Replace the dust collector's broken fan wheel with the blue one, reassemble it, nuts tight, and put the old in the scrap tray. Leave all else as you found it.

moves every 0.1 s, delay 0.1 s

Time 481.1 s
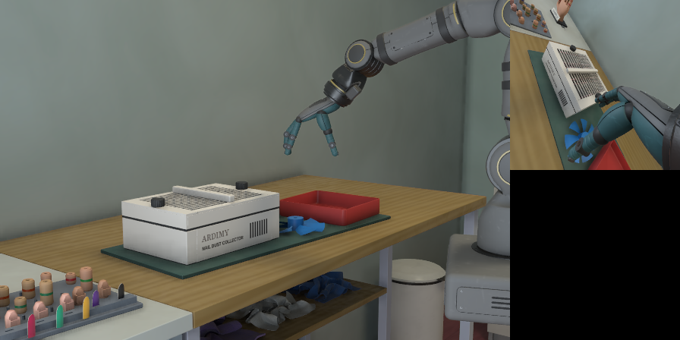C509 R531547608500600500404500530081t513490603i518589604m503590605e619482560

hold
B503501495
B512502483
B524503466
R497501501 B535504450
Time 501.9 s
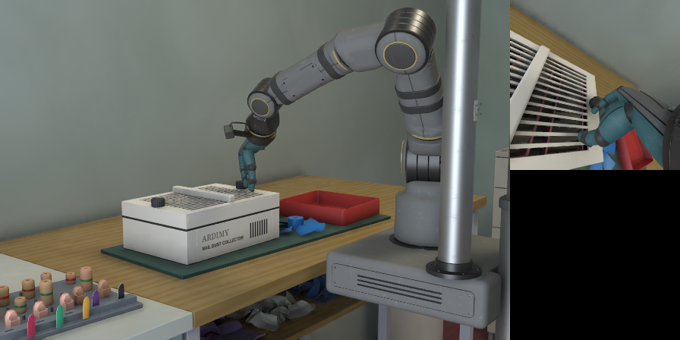C509 R498566617500600500475500597024t513512604i512562605m505536562e564493545

R502501510i499513500
R500501511500502500500i500514499
R498501510i500515499
R496500510500501500500
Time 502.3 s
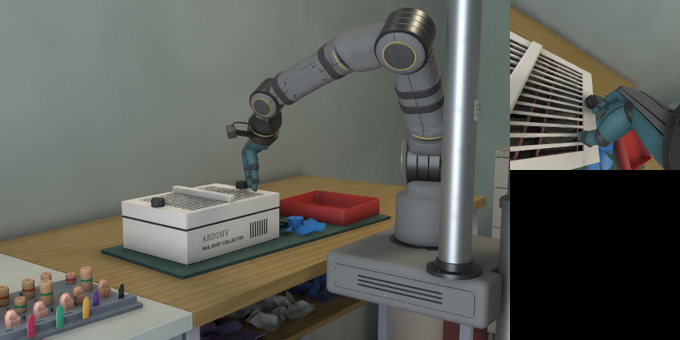C509 R500566619500600500477500597025t513512604i511564605m505536562e564493545

R495500508500501500500i502509500
R495499507i502503500
R495500506499501500500i502499501
R495500505499501500500i501496501
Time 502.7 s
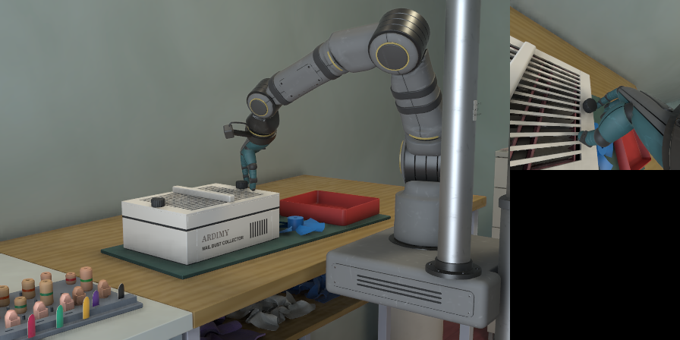C509 R499566622500600501479500598032t513512604i512577604m505536562e561494547

R495500505i501494501
R495500504500502500500i501493501
R495500503i501492500
R494500502i501492500
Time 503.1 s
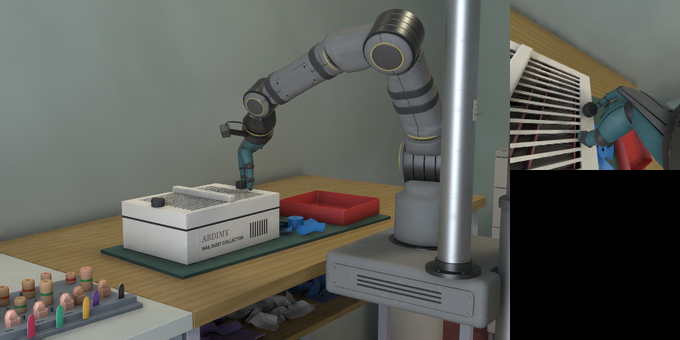C509 R497566623500600500480500598030t513512604i513573605m505536562e560494548

R495499501500501500500i501492500
Ri501492500
Ri501491500
Ri501491500
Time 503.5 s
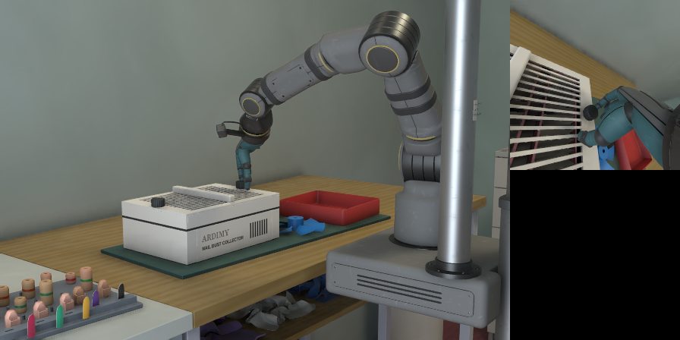C509 R496566624500600500482500598028t513512604i512571605m505536562e558494548

R499500500i501490500
hold
Ri502489499
R498500499
R496500499i502489499
R495499498i502489499
R494499497i502489499
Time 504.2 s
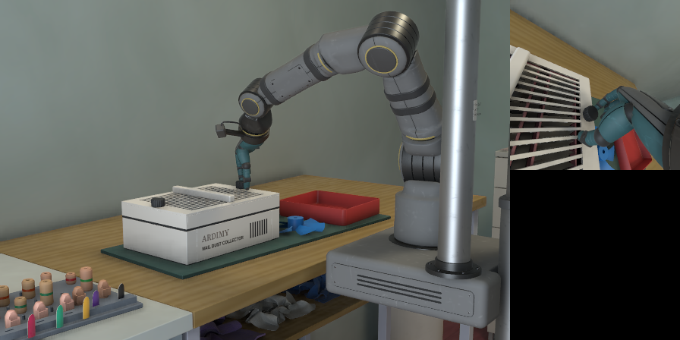C509 R496566624500600500482500598027t513512604i512569605m505536562e557495548

R494499496i502488499
R494500496
R495500495
R496500495i500487498
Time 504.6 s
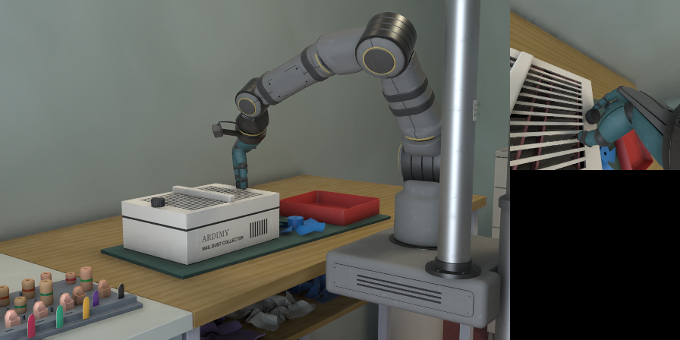C509 R494566624500600500482500598027t513512604i514568606m505536562e557495548

R497500494
R498500494
R500499493
R501499493
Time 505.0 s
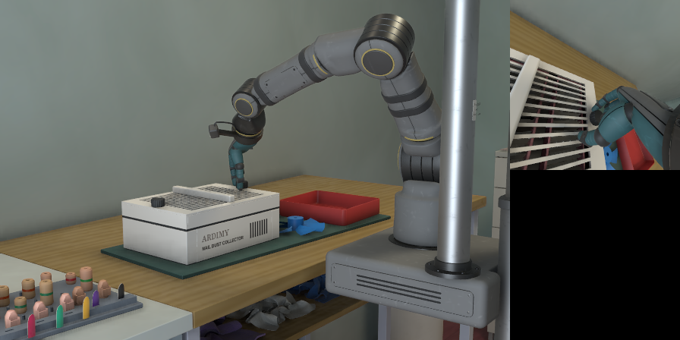C509 R492566622500600500481500598026t513512604i514565605m505536562e556496548

R502499493i499492499
R503500494i498494499
R503500495i498500500
R504500496i498503500
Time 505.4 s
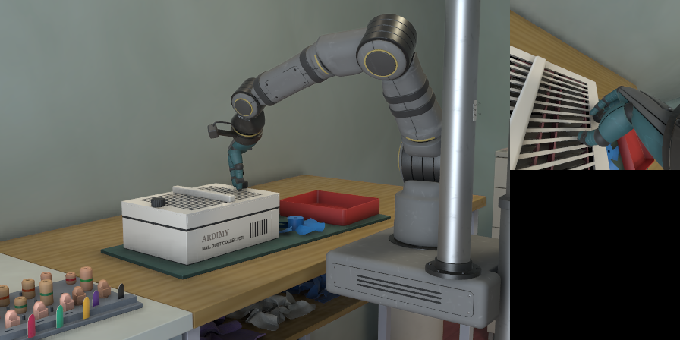C509 R492566620500600500481500598021t513512604i514556604m505536562e557496546

R505500496i499505501
R506500496i499506501
R506500496i499508501
R507500497i499508500
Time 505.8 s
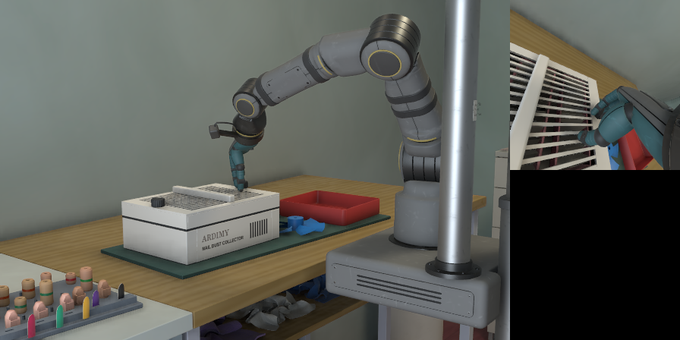C509 R493566618500600500481500598023t513512604i513559605m505536562e558496545

R508500499i499508500
R509500500i498507500
R509500501i498507500
R509500503i498508500
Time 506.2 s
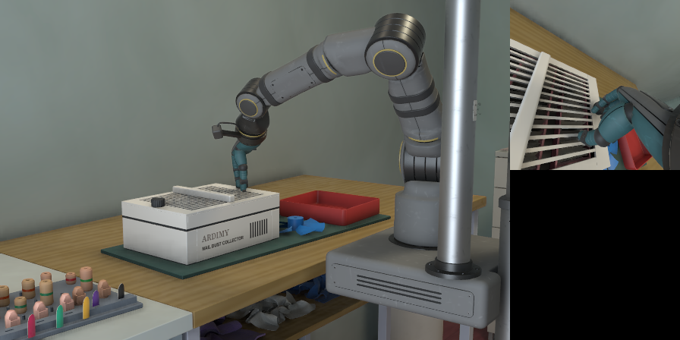C509 R494566617500600500481500598025t513512604i513563605m505536562e560496544

R509500504
R509501506i498509500
R508501508i498510500
R507501509i498511500
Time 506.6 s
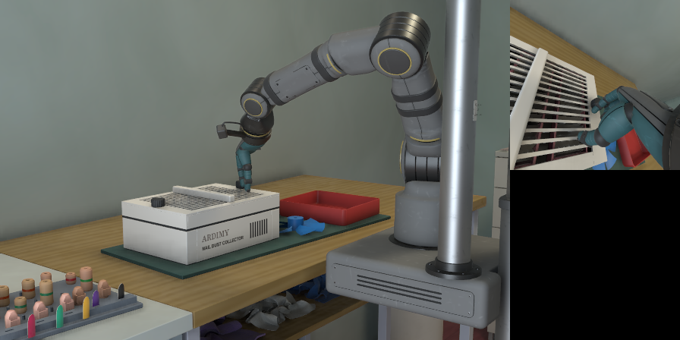C509 R497566616500600500481500598024t513512604i513563605m505536562e562495544

R505501509i498512500
R503501510i498513500
R501501510i499514500
R500501511i500515500
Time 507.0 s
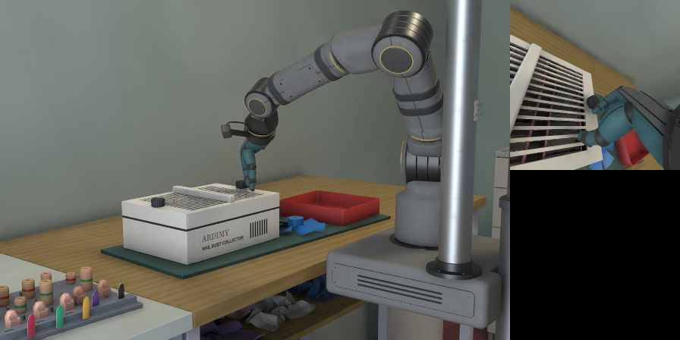C509 R499566618500600500482500598024t513512604i512563605m505536562e562495544

R498501510
R496501510i501513500
R496500508i502507500
R496499507i502501500
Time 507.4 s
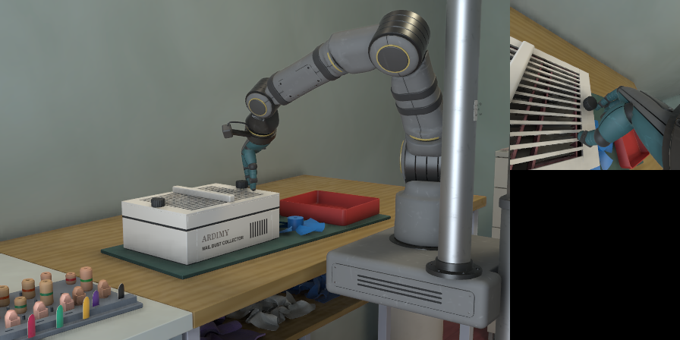C509 R499566621500600500482500598031t513512604i511576605m505536562e561494546

R496499506i502496501
R496499505i501493501
R495500504i501491500
R495500504i500491500
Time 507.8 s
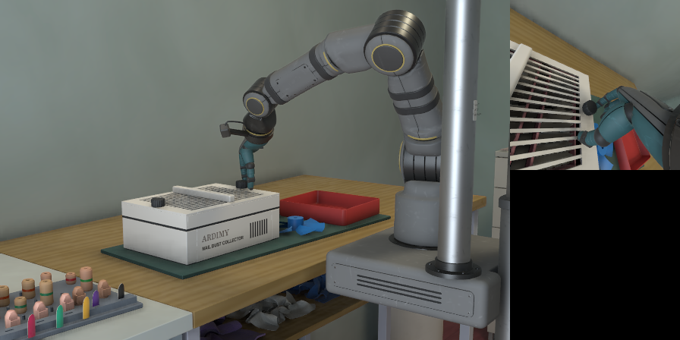C509 R498566622501600500482500598031t513512604i513575606m505536562e560494547

R494500503i501491499
R494500502i501491500
Ri501491500
hold
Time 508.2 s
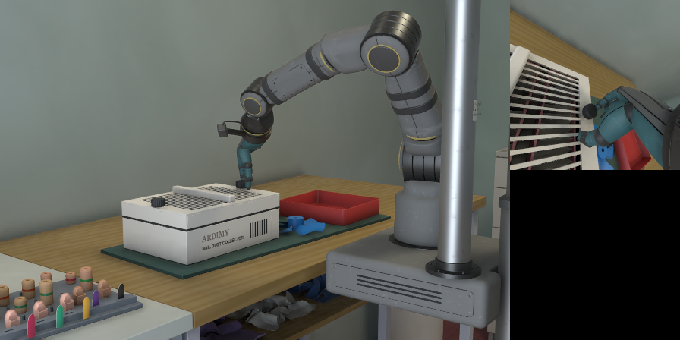C509 R497566624501600500482500598028t513512604i512570605m505536562e558494548

Ri502491499
hold
Ri502490499
Ri502490500
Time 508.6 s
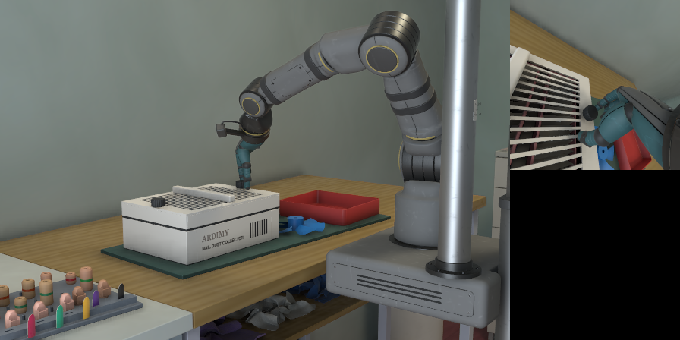C509 R496566624501600500482500598027t513512604i512569605m505536562e558494548

hold
R497499498i503490500
R495500498i503489499
R494500498
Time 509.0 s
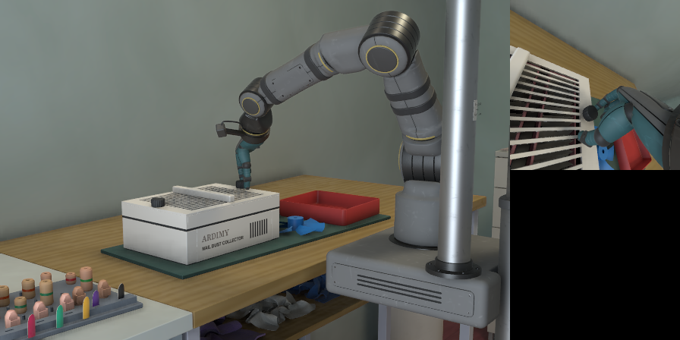C509 R496566624500600500482500598027t513512604i512569606m505536562e558494548

R493500497i502488499
R494500496
R495500495i501488499
R496500495
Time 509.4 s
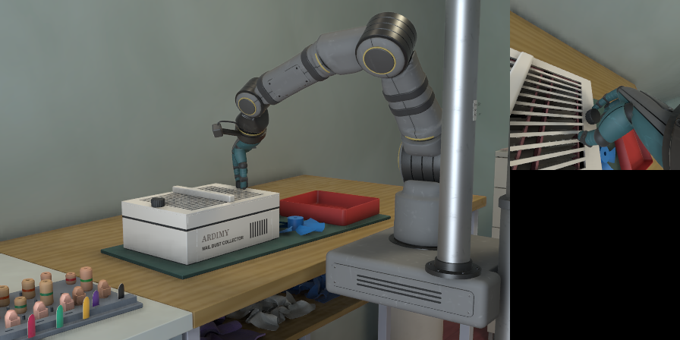C509 R494566624500600500482500598027t513512604i514568606m505536562e557495548

R496500494i500487498
R497500494
R498500493
R500500493
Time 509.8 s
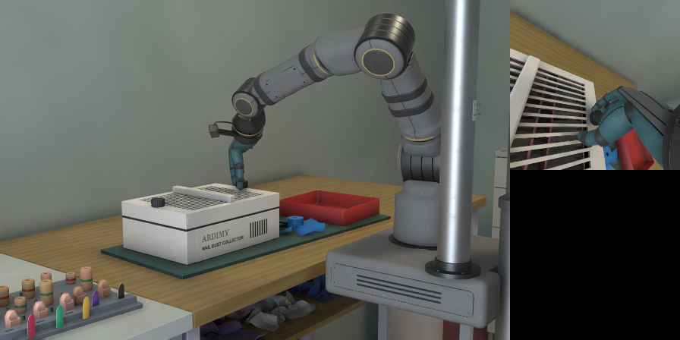C509 R492566622500600500481500598025t513512604i515564605m505536562e556495548

R502499493i499493499
R502499494i498497500
R503500495i498502500
R503500495i498505501
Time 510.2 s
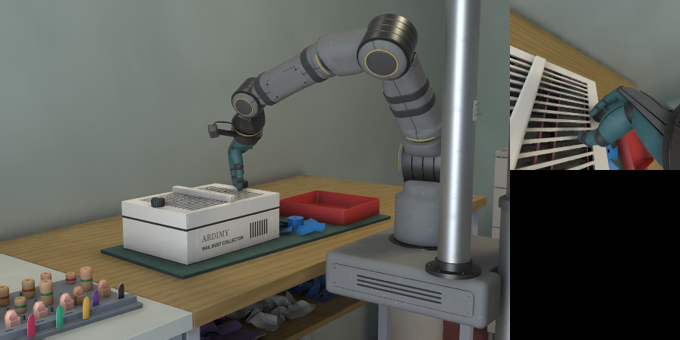C509 R492566620500600500481500598021t513512604i514556604m505536562e557496547

R504500495i498506501
R505500495i498507501
R506500496i498507500
R507500497i499506500
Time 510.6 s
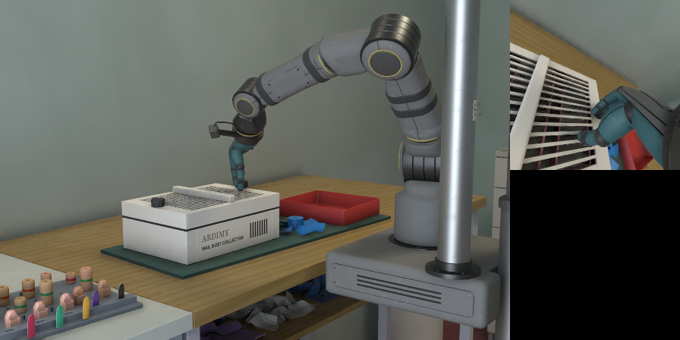C509 R493566618500600500481500598024t513512604i513562605m505536562e558496545

R508500498i499506500
R509500500i499506500
R510500501i498506500
R511500499i498507500
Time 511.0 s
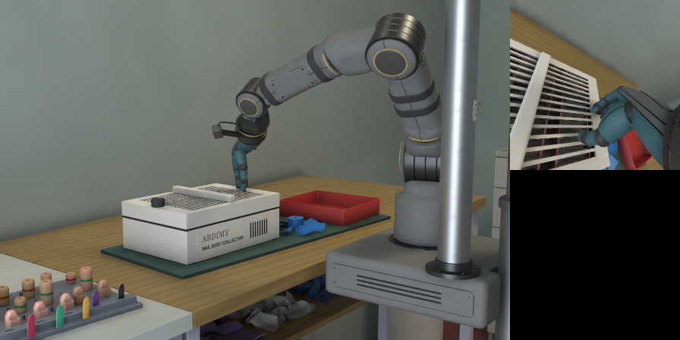C509 R494566616500600500481500598025t513512604i513564605m505536562e560496544

R513500497
R515501500i498508500
R518501508i498507500
R515500517
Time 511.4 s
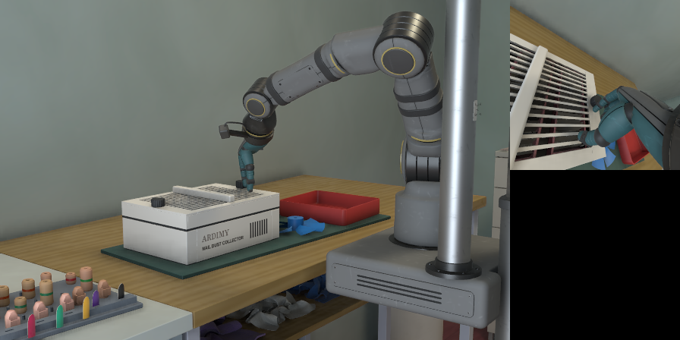C509 R498566616500600500481500598027t513512604i512568605m505536562e563495543

R510500524i500503500
R501500528i501497500
R493500527i502496500
R483500523i501496500
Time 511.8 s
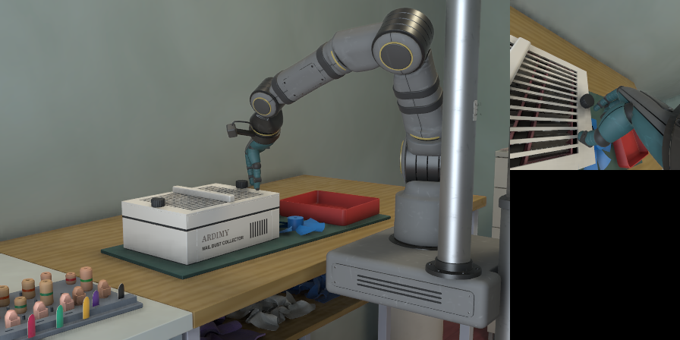C509 R501566622500600500482500598028t513512604i512570605m505536562e563493546

R477500516
R479500510
hold
hold
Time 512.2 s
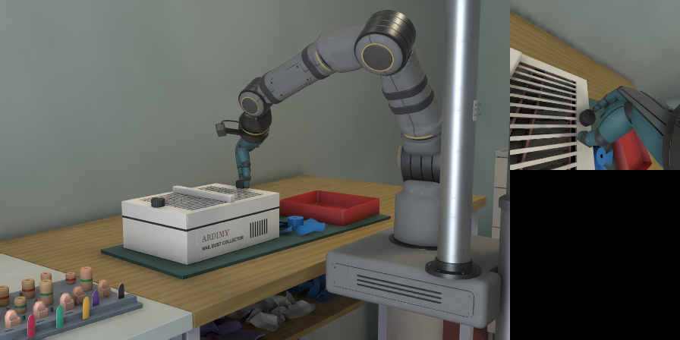C509 R495566627501600500482500598027t513512604i512567605m505536562e557494550

hold
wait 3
Rt500504500i500495500
R500501501
Rt500504500i500495500
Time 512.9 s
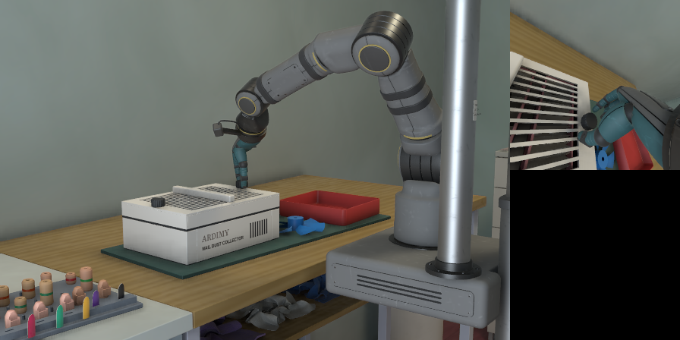C509 R494566627500600500482500598026t513513604i512566605m505536562e556494551

Rt500504500i500495500
Ri500495500
Rt500503500i500495500
Rt500504500i500494500
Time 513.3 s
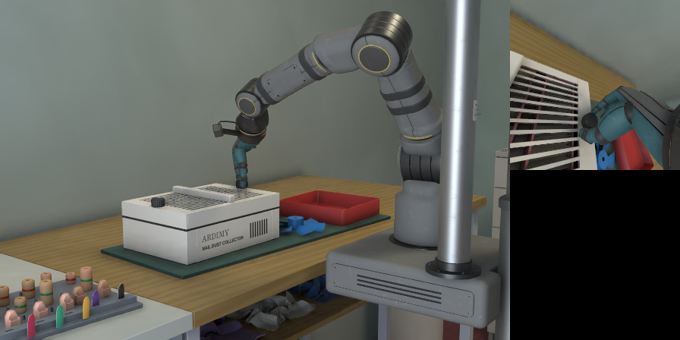C509 R494566627500600500482500598018t513518604i512560605m505536562e555494551

Ri500494500
Rt500504500i500499500
R500500500500498500500t500499500i501497499
R501499500500490500500t500504499i501492498m500500499
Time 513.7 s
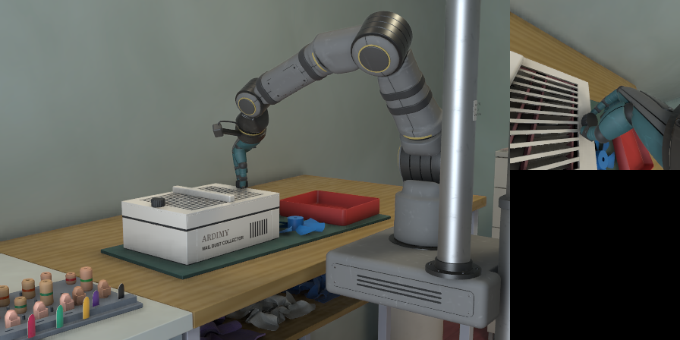C509 R494566627500600500482500598013t513521604i512557606m505536562e555494551

R501498501500480500500t501509498i502487497m500500498
R501497501500467500500t501513497i502484496m500500497
R500497500500457500500m500500497
R500497500500450501500t499513497i502485495m500500497
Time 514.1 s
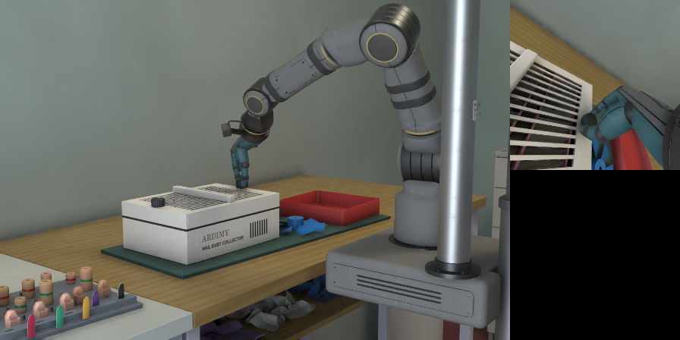C509 R494566627501600500461500592011t514522604i513555606m505536560e560491554

R500497500499446501500m500500497
R501499501499447500500
R501501501499450500500m500500497
R501503502500451499500
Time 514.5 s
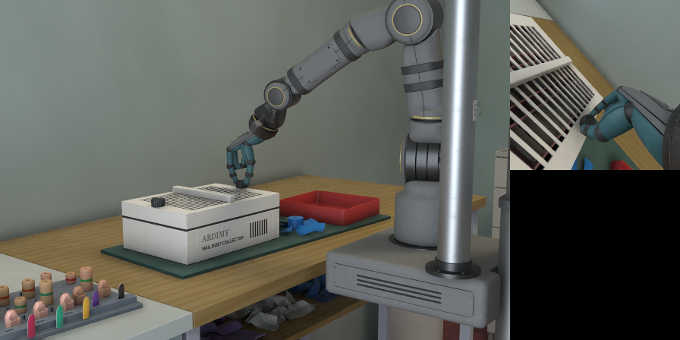C509 R494565627500600500419500559010t514522604i513555606m505536557e574482574

R501502502500449500500e512505546
R501500502500446501500m500501498
R501500502499444501500
R501500502499442501500
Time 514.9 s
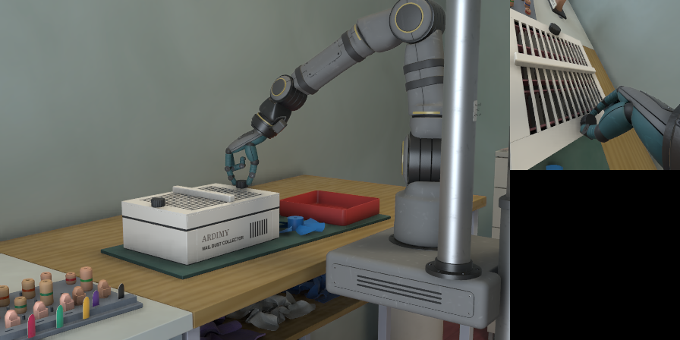C509 R494566627501600500401501510011t514522604i513554605m505537554e579483589

R500500503499442501500
R500500503500442501500
R500500503500442501500
R500501503500442500500
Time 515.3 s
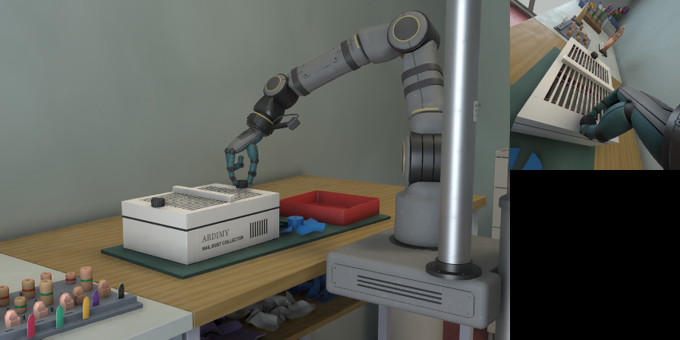C509 R494565627500600500412500452011t515521605i513554605m505537553e582490608

R500501503500442500500t497513496m500501499
R500501503500450500500
R500501503500465500500
hold
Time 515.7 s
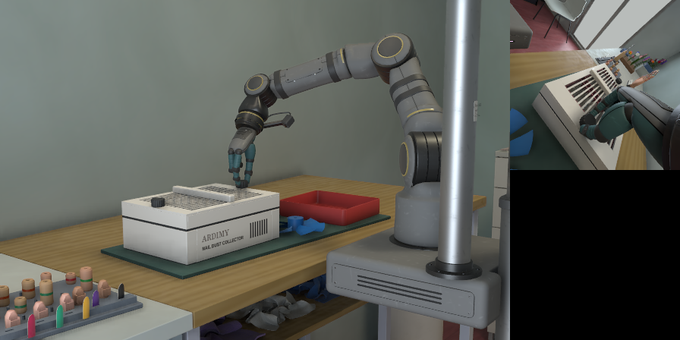C509 R494566627500600500452500412012t515521604i513554605m505538553e576501622

hold
hold
hold
hold
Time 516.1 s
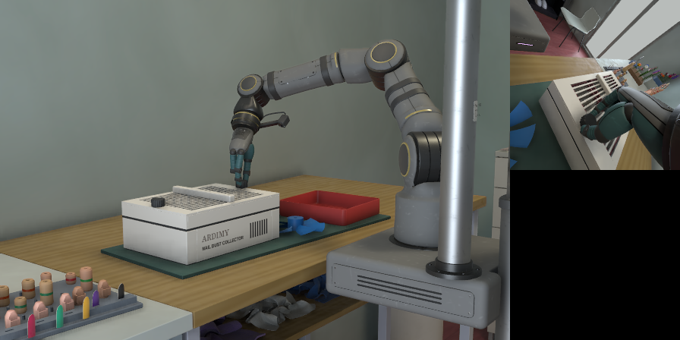C509 R494566627500600500462500407012t514522604i513554605m505538552e573504624

hold
R499495502
R499490502
R499481501
R500473499
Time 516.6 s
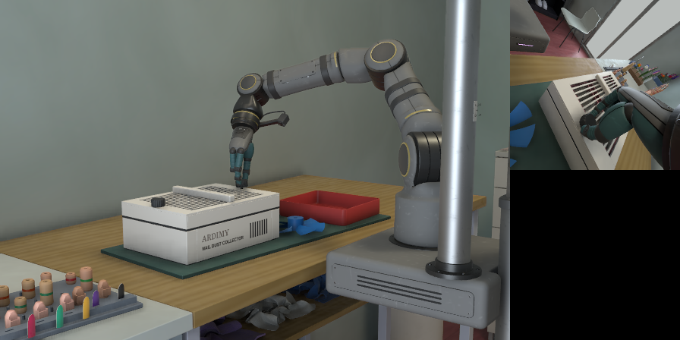C509 R494565627500600500462500407012t513522604i513554605m505538552e573504624

R504469490500499499500t499511497i502488496
R509471478500497499500t500507499i502492498
R514481463500495500500t500506499i501493499m500499501
R519492449500494500500t501506499
